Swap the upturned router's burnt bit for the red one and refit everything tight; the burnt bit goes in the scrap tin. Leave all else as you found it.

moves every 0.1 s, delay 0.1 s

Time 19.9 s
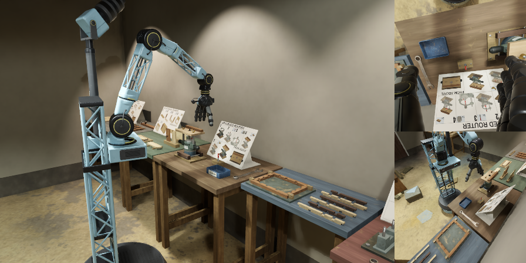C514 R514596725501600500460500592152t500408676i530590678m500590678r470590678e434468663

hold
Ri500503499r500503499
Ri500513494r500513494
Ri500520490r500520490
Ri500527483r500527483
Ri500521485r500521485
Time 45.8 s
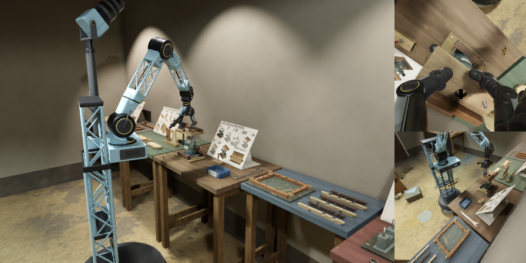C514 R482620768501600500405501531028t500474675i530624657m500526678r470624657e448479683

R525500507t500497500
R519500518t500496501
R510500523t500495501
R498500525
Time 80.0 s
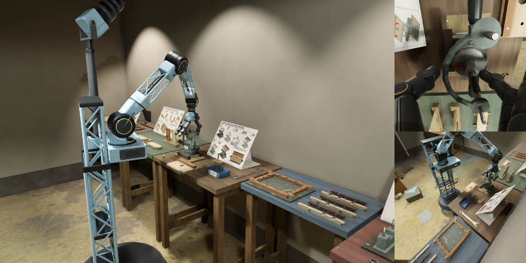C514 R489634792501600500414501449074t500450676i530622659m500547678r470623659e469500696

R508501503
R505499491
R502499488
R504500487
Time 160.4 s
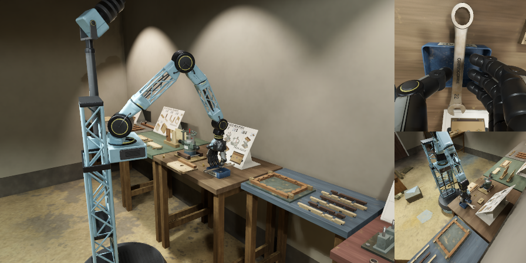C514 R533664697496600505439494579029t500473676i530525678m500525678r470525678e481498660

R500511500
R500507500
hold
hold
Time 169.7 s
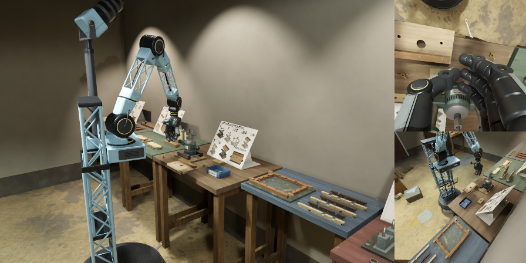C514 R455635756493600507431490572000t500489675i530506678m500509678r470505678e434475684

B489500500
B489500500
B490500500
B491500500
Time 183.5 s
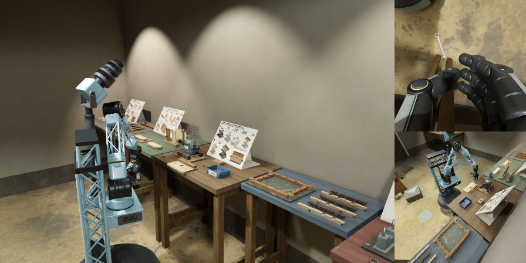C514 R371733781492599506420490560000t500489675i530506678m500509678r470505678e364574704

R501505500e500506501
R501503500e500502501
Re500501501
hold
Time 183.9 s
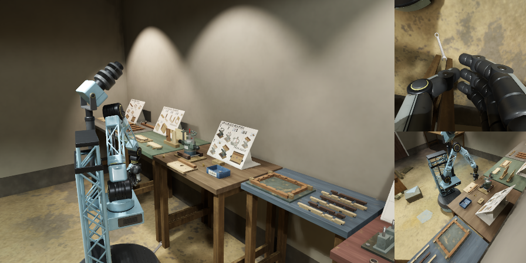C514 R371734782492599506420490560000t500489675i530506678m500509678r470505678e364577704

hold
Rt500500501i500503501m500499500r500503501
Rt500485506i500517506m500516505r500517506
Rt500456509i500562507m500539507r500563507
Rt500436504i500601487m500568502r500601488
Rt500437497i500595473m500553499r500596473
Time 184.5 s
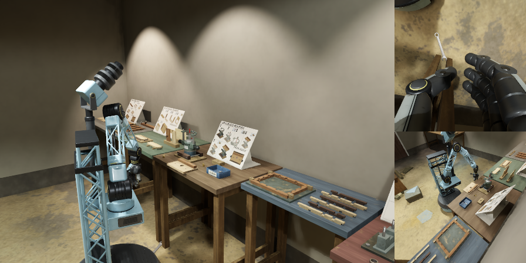C514 R371735782492599506420490560027t500474681i530528685m500525684r470528685e364577704

Rt500457492m500540493
Rt500475492m500522493
Ri500508493r500505495
Rr500504496
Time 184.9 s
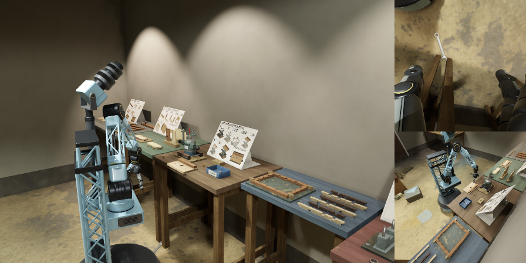C514 R371735782492599506420490559147t500414678i530621660m500584680r470621661e364577704

Rr500505496
Rr500503497
Rr500504496e509499500
Rr500502498
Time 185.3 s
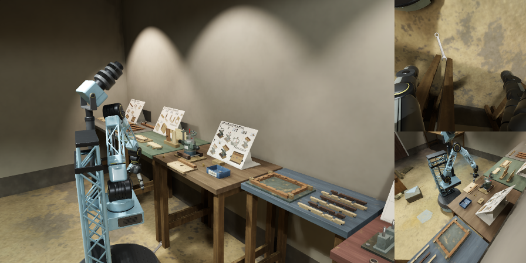C514 R371735782492599506420490560152t500408676i530624657m500590678r470623659e364577704

Re513498500
R499511499500499500500t500504500m500496500
R501531498501498500500t500507500m500493500
R500549497501497500500t500510500m500490500
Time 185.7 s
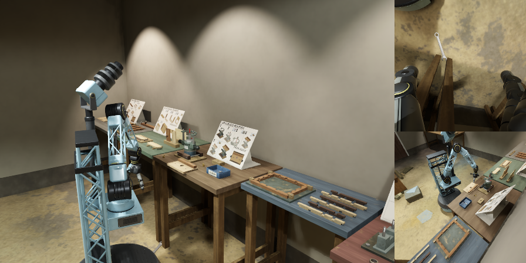C514 R371735782492599506420490559152t500408676i530625657m500590678r470625657e368577705

R502555496501497500500t500510500m500490500
R502554496501497500500t500510500m500490500
R501554496501497500500t500508500m500490500
R501554496501497500500t500506500m500490500e512532539
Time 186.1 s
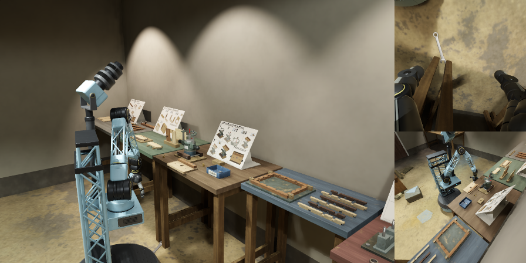C514 R371756780492599506418490556131t500421676i530625657m500576678r470625657e371587719

R501554496501497500500t500506500m500489500
R501554496502497499500t500506499m500489500
R502554497502497500500t500507499m500489500
R501554496502497500500t500508499m500489500
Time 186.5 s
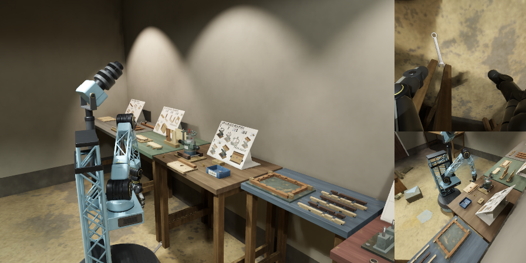C514 R372778779493599507415490552111t500429676i530625657m500563678r470625657e376601735

R501554497501497500500t500508500m500489500
R500554496501497500500t500509500m500488497
R501554497502497500500t500509500m500488491
R502554496502497500500t500510500m500489487
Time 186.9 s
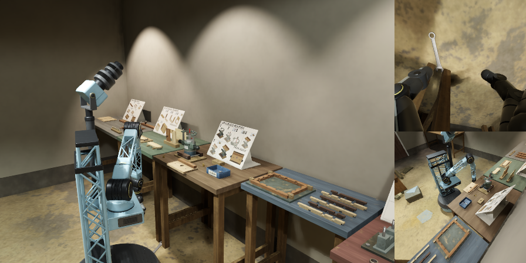C514 R372800778493599508413490548088t500437676i530625657m500549677r470625657e384618748

R501553497502497500500t500509500m500490486
R501542497501498500500t500509499m500491490
R500522499t500510494m500490495
R500505500t500511490m500497499
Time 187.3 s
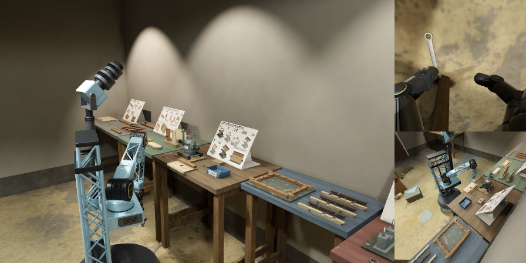C514 R373821777492599509411489545062t500448676i530625657m500534661r470625657e390638758

Rt500511486m500497500
Rt500510487m500497500
Rt500510492
Rt500508496
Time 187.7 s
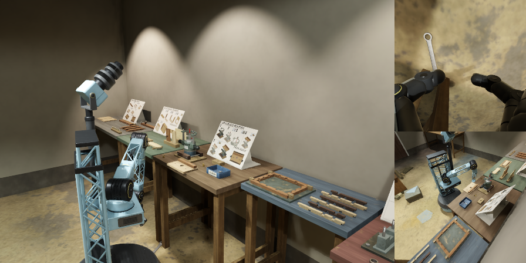C514 R373822777492599509411489545042t500463662i530625657m500528660r470625657e391639759

Rt500506499
Rt500497503i500498502m500494498r500498502
R502507498501501499500t500503501i500500501m500498500r500500501
R505527493502503496500t500503499i500499501m500498499r500499501
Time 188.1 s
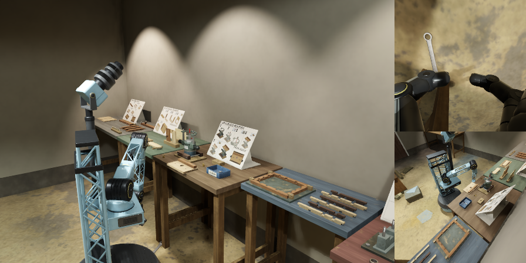C514 R373822777492599509411489545032t500470658i530624657m500525660r470625657e391639759

R509547487503506493500t500507497i500495504m500496498r500496503
R510557485503508492500t500507497i500492507m500493497r500492507e485556517
R511558485504508492500t500501500i500498502m500503501r500496503
R511558485504507491500i500509492m500505502r500505496
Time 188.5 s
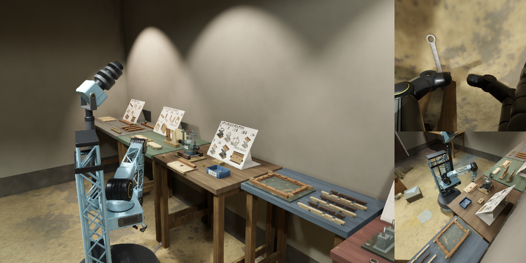C514 R376838773500599512414494551022t500474657i530617664m500520658r470618663e387654764

R511556485504507491500i500509492r500505495
R512553488503506492500t500499501i500505496m500502501r500506495
R515549490502505494500i500505496r500505496e491553503
R517543493502503496500i500503497
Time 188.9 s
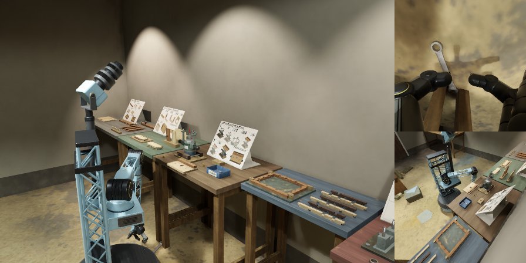C514 R381860768512598516419501559027t500474658i530622660m500525659r470618663e379677767

R519537495502502497500r500505496
R519531497i500502498r500503497
R520528498
R521525499r500503497
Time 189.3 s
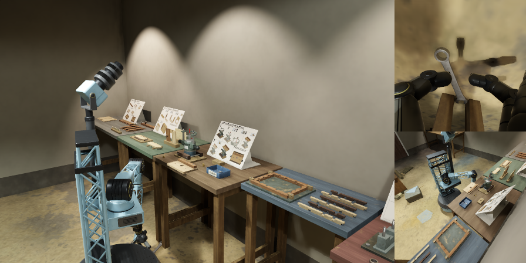C514 R388876766517597517421503561028t500473658i530622659m500525660r470623659e381694767

R518522500
R511513500
hold
hold
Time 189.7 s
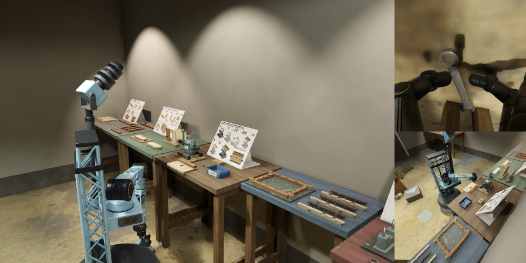C514 R395885766517597517421503562028t500473658i530623659m500525660r470622659e387702766

hold
hold
R505503498501499500500
R510507497501498501500
R511510496e510509498
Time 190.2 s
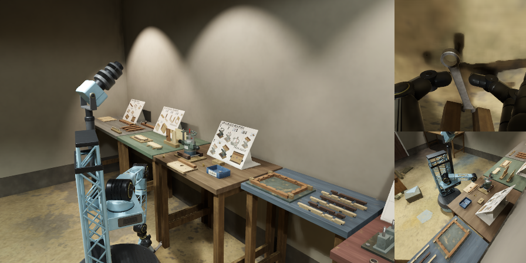C514 R396885765517597518421503561028t500473658i530623659m500525660r470623659e388703766

R507509499500499501500e500508499
R502509499
R500509499
R494506495500501500500
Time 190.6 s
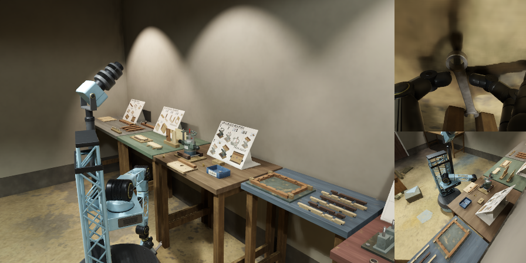C514 R399889765516597518420502560028t500473658i530623659m500525660r470623659e390707766

R488503492500502500500i500502498
R483501491500504500500i500502498
R480501493500505499500
R475501496500507499500
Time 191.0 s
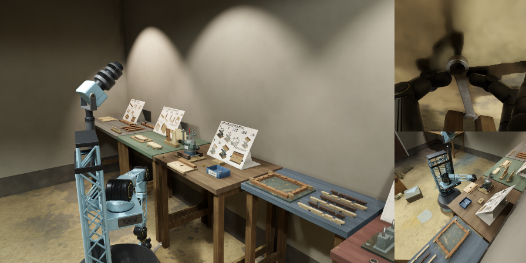C514 R394890762516597518422501563028t500473658i530624658m500525660r470623659e389708765

R469500498500508499500i500503497
R466500500499509500500
R465500502499510501500
R465500504499510502500i500504496
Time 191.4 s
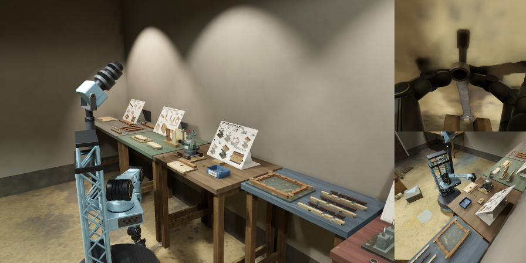C514 R382890761517597516430500572029t500473658i530624658m500525660r470623659e378709765

R466500505499510503500m500499500e476499498
R466500507499509503500e481498498
R467500506499508504500t500500499i500502498e483499498
R467500506499508504500e487498499
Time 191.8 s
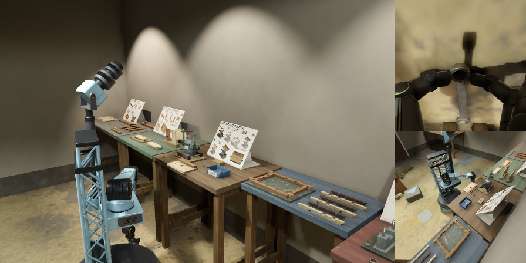C514 R368890763515598513441499581029t500473658i530624657m500525660r470623659e369708765

R467500507500508504500m500498500e488498499
R467500507500509505500e487500498
R467500507500510505500t500501500i500502498e487498498
R468500508500511504500e484499497
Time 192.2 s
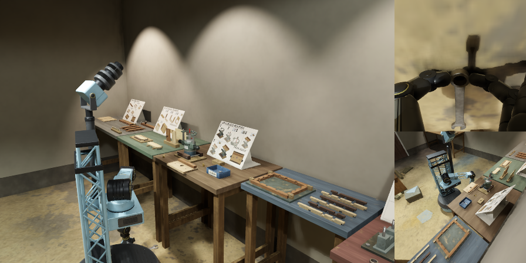C514 R355891766510599511451496587029t500472657i530624658m500525660r470623659e362707764

R468500508499512504500
R467499509499511504500m500500499
R467500508499510504500m500501500
R468500509499510503500e473501493
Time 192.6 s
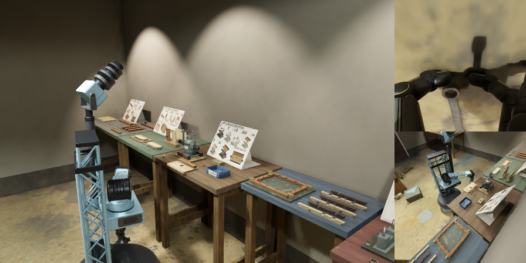C514 R344891768507599508464495593027t500473658i530623658m500524660r470623659e354707762

R469499509499510503500e472500492
R468499509499509504500e474500492
R467499509500508504500e489502496
R472500509500507503500e506505501
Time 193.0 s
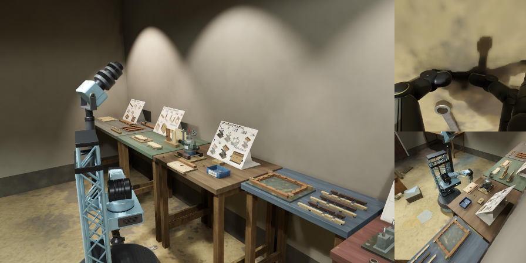C514 R330890772503600506477495597028t500473658i530623658m500524660r470623659e342707759

R478500508500506503500e516506504
R483500506499504503500e512505503
R487499504500503502500e505503501
R494496502e501498501
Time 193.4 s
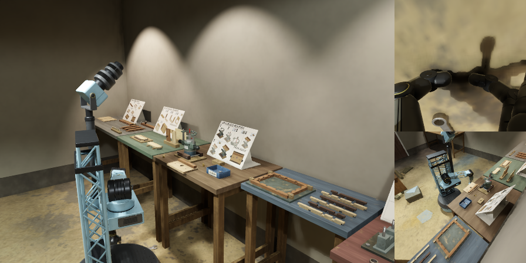C514 R320890775500600505487495599028t500473658i530623658m500524660r470623659e346709760

R500492501e498492501
R504489501e499488502
R507487501e499485502
R518491502e511489505
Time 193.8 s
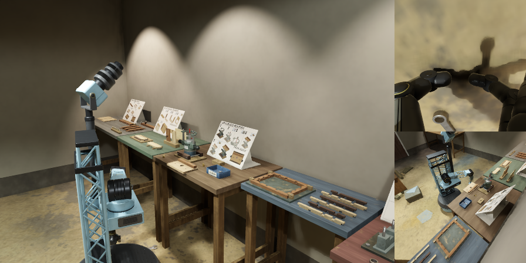C514 R320887775499600506488494599028t500473658i530623658m500524660r470623659e345706760

R527496503501500500500e527495508
R535499503502500500500
R536499504503500501500e546500510
R538500504503500501500
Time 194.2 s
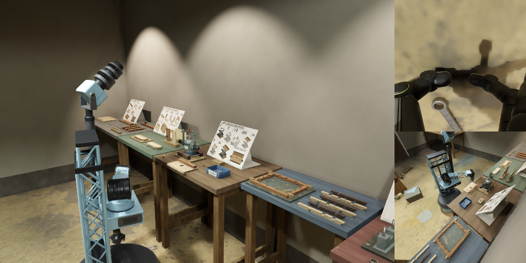C514 R331885777499600508487492599028t500473658i530623658m500525660r470623659e354703763

R538500505503500501500
R528500503
R513500501501500500500
hold
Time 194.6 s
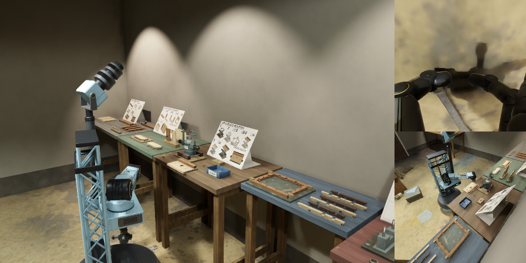C514 R343885778498599511487489599028t500473658i530623658m500525660r470623659e373704766

hold
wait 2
Re495499500
Re489498500
Re484496499
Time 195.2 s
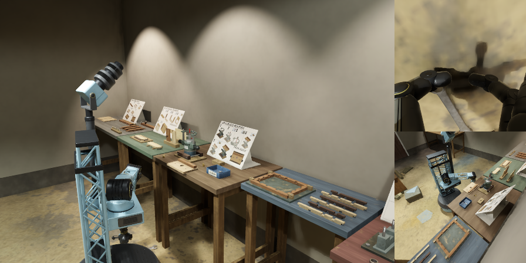C514 R344885778499599511487489599028t500473658i530623658m500525660r470623659e373704766

R506499501500499499500t500498500m500502500e484495499
R522496503501494495500e485491499
R536496503502490492500
R541495504502488492500
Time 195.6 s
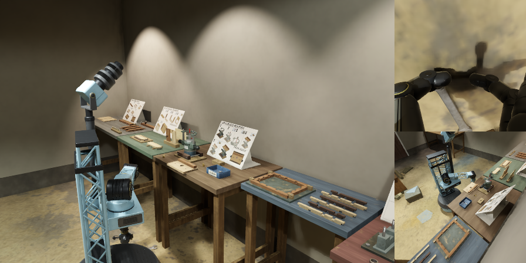C514 R345885778499599511486489598029t500473658i530623658m500525660r470623659e368703765

R541498503501489494500
R539498503501489497500
R538500503500489499500
R536501503499490501500
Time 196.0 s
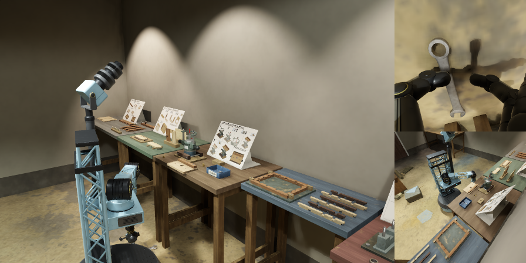C514 R363884780507599514467489594031t500471658i530623658m500526660r470623659e373700766

R532504503499490503500
R527508502499492503500
R520510502499494502500
R510506501
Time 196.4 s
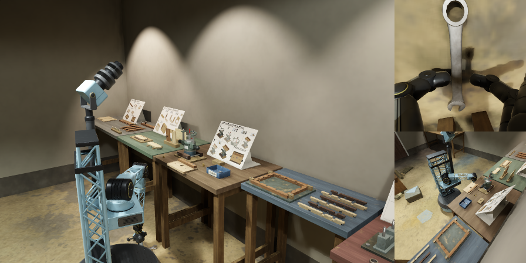C514 R377886781502599514455489589031t500471658i530623658m500526660r470623659e388702766

hold
hold
hold
R499499500 B500500498
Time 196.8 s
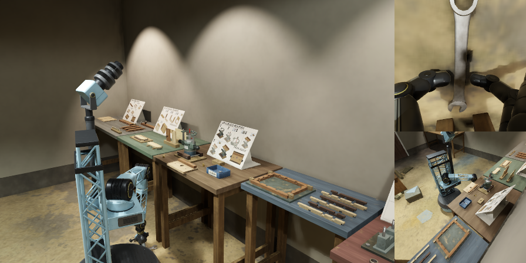C514 R379887782501599513453489588031t500471658i530623658m500526660r470623659e391704766

R498499500 B500500496
R497500501500499500500 B500500494
R495500501 B500500492
R494500500500499500500 B501500489
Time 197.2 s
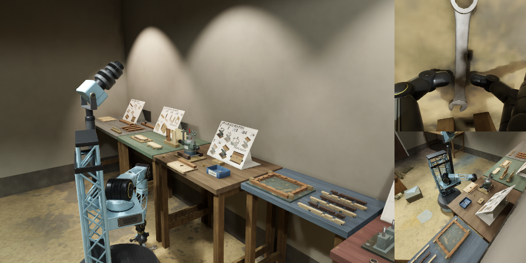C514 R380887782501599513453489588031t500471658i530623658m500526660r470623659e391703766

R492499500500499501500 B501500487
R490500500500498501500 B501500485
R488500501500497500500 B500500483
R486500501500497500500 B501500481
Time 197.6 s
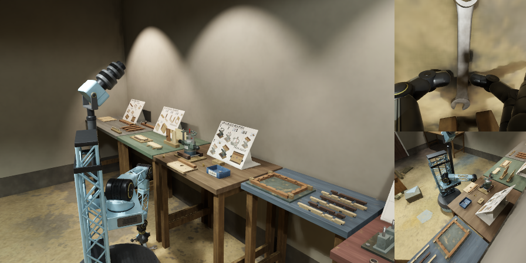C514 R382887781501599513455489589031t500471658i530623658m500526660r470623659e394703765

R484499501500497500500 B501500480
R481500501500497500500 B501500478
R479500501500496500500 B501500477
R479500502500496500500 B501500476
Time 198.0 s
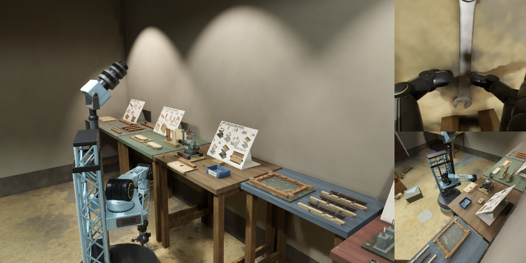C514 R384887781501599513456489589031t500471658i530623658m500526660r470623659e395703764

R478499502500496500500 B501500476
R476499502500495500500 B501500475
R475500502500495500500 B501500474
R475500502500495500500 B501500474
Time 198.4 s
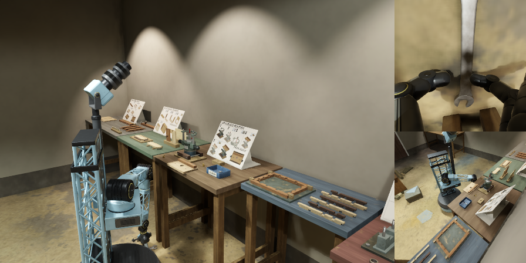C514 R385887781501599513456489589031t500471658i530623658m500526660r470623659e396703764

R474500502500495500500 B501500474
R474499502501495500500 B501500474
R474500502501495500500 B501500474
R475500502500495500500 B501500475
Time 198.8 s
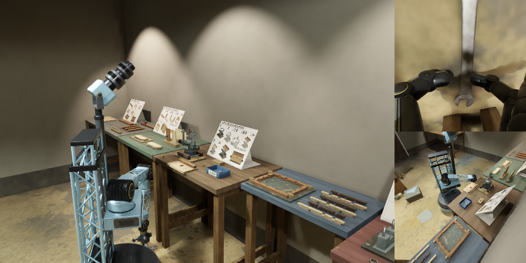C514 R386887781502599514457488590031t500471658i530623658m500526660r470623659e396703763

R474500503500495500500 B501500476
R474499503500495500500 B501500478
R476500502500496500500 B501500479
R476500502500496500500 B501500480
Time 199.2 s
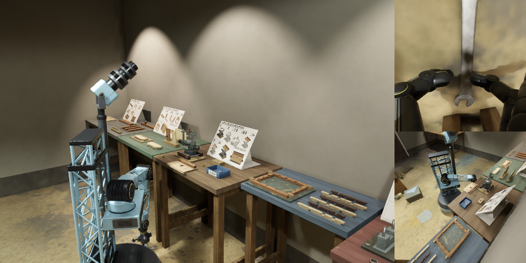C514 R385887781502599513457489589031t500471658i530623658m500526660r470623659e395704762

R479500501500496500500 B501500481
R480499501500496500500 B501500483
R482499502500496500500 B501500485
R482500502500496500500 B501500488
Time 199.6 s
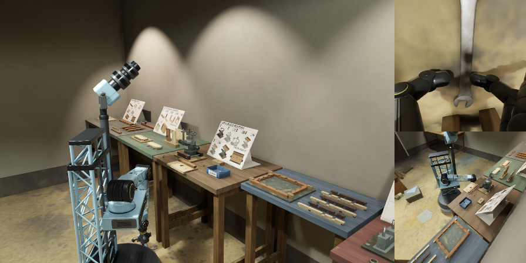C514 R384887781502599513456489589031t500471658i530623658m500526660r470623659e393704761

R484500501500497500500 B500500490
R486500500500498500500 B500500492
R490499501500498500500 B500500494
R491500501500498500500 B501500496
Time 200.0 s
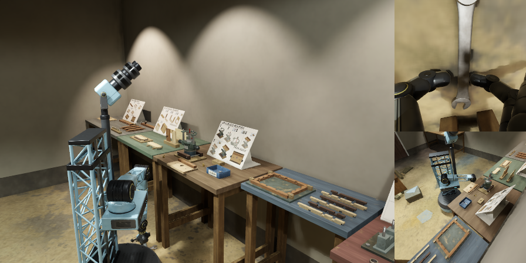C514 R382887781501599513455489589031t500471658i530623658m500526660r470623659e391704761

R493500501
R494500500500499500500
R496499500
R497499500500499500500
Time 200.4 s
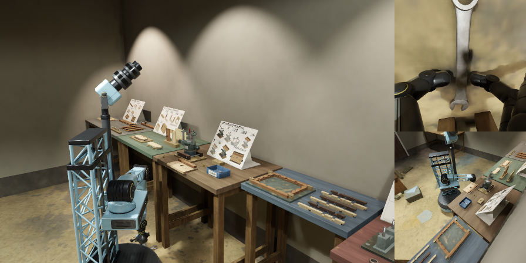C514 R380887782501599513454489588031t500471658i530623658m500526660r470623659e389704761

hold
R499500500
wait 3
R497503500
R495506501
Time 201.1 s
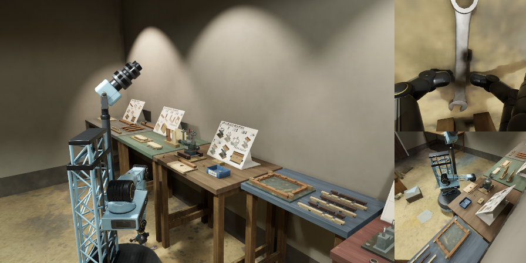C514 R380887782501599513453489588031t500471658i530623658m500526660r470623659e388704761

R495505500
R499502500
R500505500
R500509500
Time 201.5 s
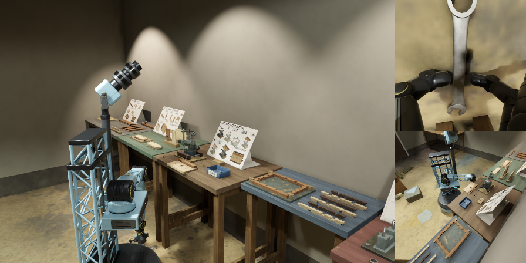C514 R378889782501599513453489588031t500471658i530623658m500526660r470623659e386705761

R500508499
hold
R500501501t500500501
hold
hold
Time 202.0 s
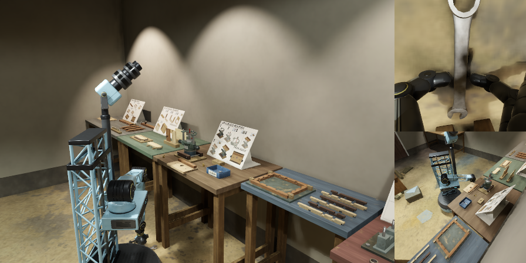C514 R378891781501599513453489588031t500472657i530623658m500526660r470623659e386708760

Rt500504501i500501499m500496500r500502498
Rt500505501m500495500
Rm500495500
Ri500502498m500495500
Rt500503500m500495500
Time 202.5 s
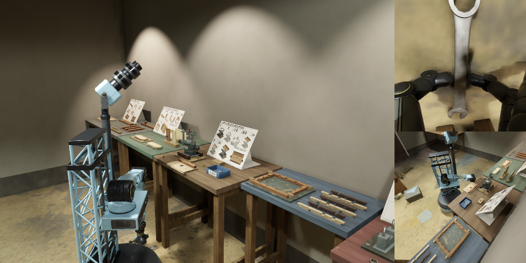C514 R378891781501599513453489588024t500475658i530622659m500522660r470622660e386708760

Rm500495500
Rt500504500m500500499
Rt500504500
Rt500499500m500499499
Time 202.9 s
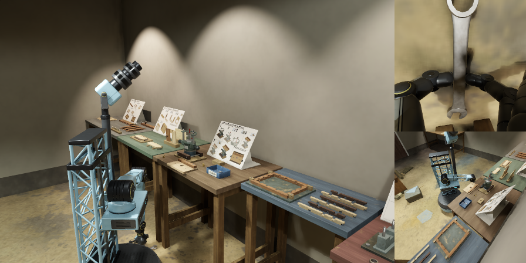C514 R378891782501599513453489588018t500477658i530622660m500518660r470622660e386708760

Rt500500499i500502498m500495499r500502498
Rt500501499i500499501m500493498r500499501
Ri500496503m500495498r500496503
Rt500503499i500496503r500496503
